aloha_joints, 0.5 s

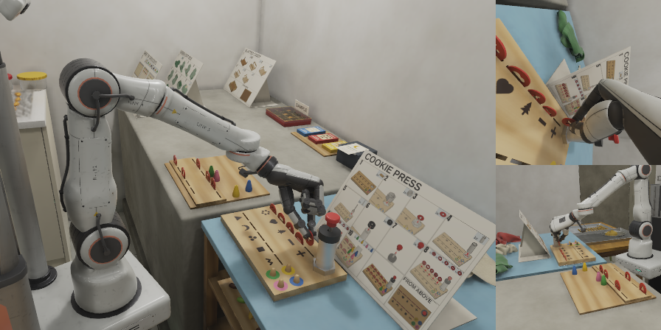R joints 9 -3 126 -87 48 41, 529 -254 909, -16 -62 -77, 93 -36 10, 0, tips 22 52 177, 24 71 178, 9 64 89, -15 61 79, -31 59 72. Torso joints 356. Base. Camera -196 -792 1520, 60 67 -44, 76 -65 6
[0.163, -0.061, 2.205, -1.521, 0.829, 0.724, 0.00, 0.022, 0.052, 0.177, 0.024, 0.071, 0.178, 0.009, 0.064, 0.089, -0.015, 0.061, 0.079, -0.031, 0.059, 0.072, 0.356, 0.000, 0.000, 0.000]

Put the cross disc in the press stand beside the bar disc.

[0.175, -0.036, 2.230, -1.597, 0.803, 0.818, 0.00, 0.025, 0.065, 0.173, 0.025, 0.067, 0.176, 0.009, 0.064, 0.089, -0.015, 0.061, 0.079, -0.030, 0.059, 0.073, 0.356, 0.000, 0.000, 0.000]
